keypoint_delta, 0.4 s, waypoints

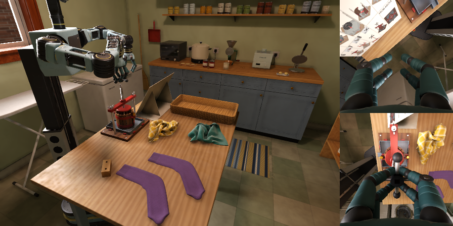R -309 364 1144, 3 100 1, 91 -2 -41, 3, tips 19 -8 131, 19 12 131, -19 11 130, -19 -9 130. L -312 395 1465, 0 100 0, -91 0 -42, 17, tips 19 17 131, 19 -17 131, -19 -17 131, -19 17 131. Base. Camera 725, 0 47 88, 100 0 0

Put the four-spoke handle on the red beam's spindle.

R493519507508501499500500502t500509496i500483492m500484493r500514493 L500500500496500498504500502t500500500m500501500r500500500 B500500500
